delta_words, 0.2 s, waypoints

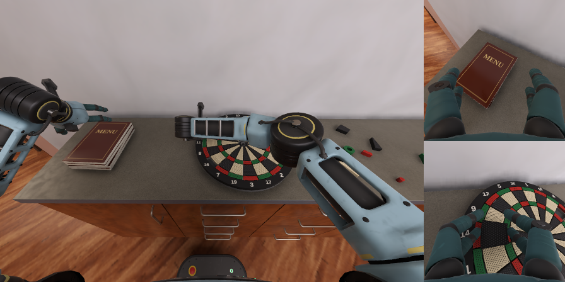R 2 434 498, 39 59 71, 92 -24 -31, 31, tips 19 -24 130, 19 23 130, -19 30 131, -19 -31 131. L -429 306 376, -35 71 61, 87 -1 50, 112, tips 19 66 131, 19 -66 131, -19 -66 131, -19 66 131. Base. Head 0 47. Camera 522, 0 73 68, 100 -1 0

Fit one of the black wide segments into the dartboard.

R right 4 tipaway 0 close 1t500500499i500500500m500492499r500508499 L right 4 up 2 tipaway 0 B500500500
